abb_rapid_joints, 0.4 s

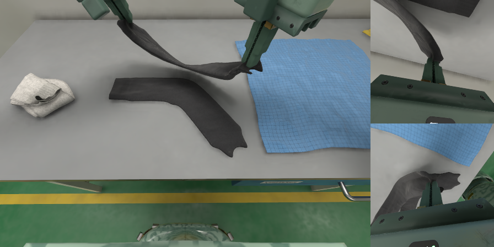R joints 126 34 -76 109 -120 133 88, 501 -122 290, 0 2 -100, -84 -54 -1, 2. L joints 129 37 -87 103 111 -100 98, 650 139 292, 51 -8 -86, 3 100 -7, 3. Torso joints 100. Base. Head 0 60. Camera 256 0 472, 50 0 -87, 0 -100 0
T_ROB_R: MoveAbsJ [126.3,33.7,-75.9,109.2,-120.1,132.7,88.1], vmax, fine, tool0;
T_ROB_R: g_MoveTo 2.5;
T_ROB_L: MoveAbsJ [129.3,37.1,-86.8,103.5,110.8,-100.4,97.9], vmax, fine, tool0;
T_ROB_L: g_MoveTo 2.6;
Set_torso [99.7];
Set_base [0.0,0.0,0.0];
Set_head [0.0,60.1];

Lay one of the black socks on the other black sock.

T_ROB_R: MoveAbsJ [121.7,35.8,-74.5,116.6,-120.8,130.8,93.9], vmax, fine, tool0;
T_ROB_R: g_MoveTo 4.0;
T_ROB_L: MoveAbsJ [127.6,39.6,-88.3,111.1,107.8,-99.1,102.8], vmax, fine, tool0;
T_ROB_L: g_MoveTo 4.0;
Set_head [0.0,60.0];
